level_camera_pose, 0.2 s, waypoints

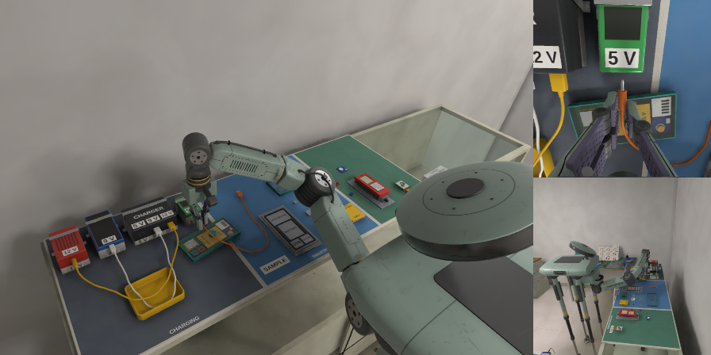R -142 781 803, 0 100 0, 81 0 58, 9. Base. Camera 833, 4 61 80, 100 -7 0
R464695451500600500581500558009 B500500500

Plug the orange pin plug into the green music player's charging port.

R464695451500600500581500558000
